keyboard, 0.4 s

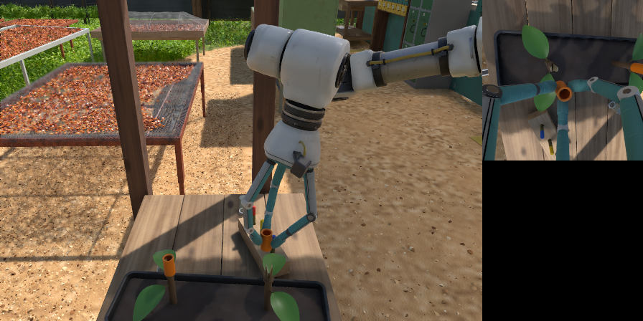R 42 399 481, -21 97 -8, -84 -14 53, 14, tips 0 -15 199, 12 7 199, -10 6 199. Base. Camera 1390, 0 47 88, 100 0 0

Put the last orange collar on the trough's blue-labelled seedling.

> f1 x14
